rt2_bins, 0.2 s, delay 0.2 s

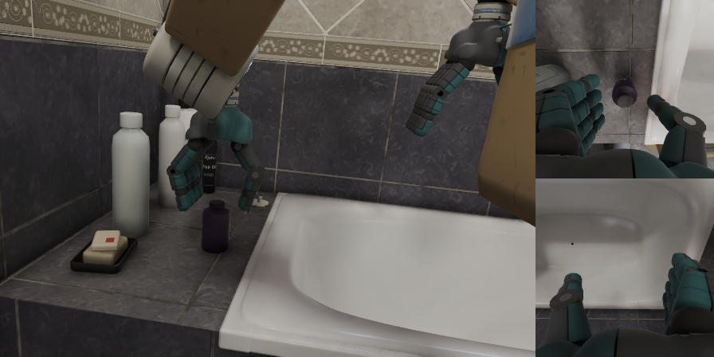R 660 1 295, 0 0 -100, 0 100 0, 156, tips 0 -96 181, 43 93 184, 14 93 184, -14 93 184, -43 93 184. L 622 457 113, -1 -1 -100, 0 -100 1, 84, tips 0 56 180, 43 -54 184, 14 -54 184, -14 -54 184, -43 -54 184. Camera -178 266 373, 96 11 -26, 14 -99 8

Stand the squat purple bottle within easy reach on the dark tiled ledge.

0 128 128 128 128 128 128 0 128 128 128 128 128 128 128 128 128 128 128 128 128 128 128 128 128 116 128 128 128 147 128 122 128 128 134 128 128 134 128 128 134 128 128 134 128
